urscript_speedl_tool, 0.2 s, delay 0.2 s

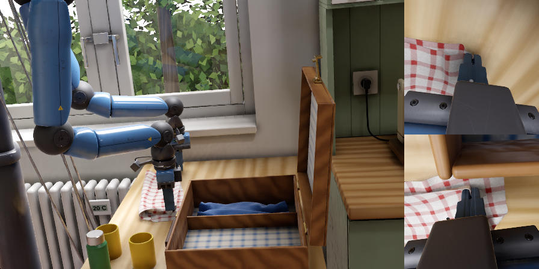R -158 634 1426, 1 100 0, 3 0 -100, 3. L -144 638 1767, 0 100 0, 100 0 5, 2. Base. Camera 659, -3 28 96, 100 10 0

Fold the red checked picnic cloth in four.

speedl(in_tool([0.000, 0.000, 0.000, 0.00, 0.00, 0.00]), a=5) # right
rq_move(161) # right
speedl(in_tool([0.000, 0.000, 0.000, 0.00, 0.00, 0.00]), a=5) # left
rq_move(173) # left
set_base([0.000, 0.000, 0.00])
